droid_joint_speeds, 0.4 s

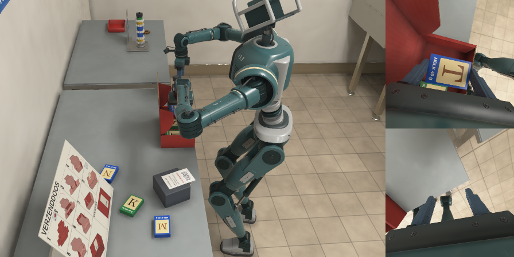R joints 65 51 -68 108 77 -98 54, 434 -234 913, -2 -1 -100, 0 -100 1, 65. L joints 78 49 -90 125 75 -58 5, 380 64 920, 14 -47 -87, -96 -29 0, 85. Torso joints 394. Base. Camera 88 1573 1985, 12 -78 -61, -98 -18 4

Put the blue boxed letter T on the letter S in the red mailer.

[0.00, 0.00, 0.00, 0.00, 0.00, 0.00, 0.00, 0.40, -0.05, -0.03, -0.02, -0.03, -0.06, 0.04, -0.03, 0.24, 0.000, 0.000, 0.000, 0.000]
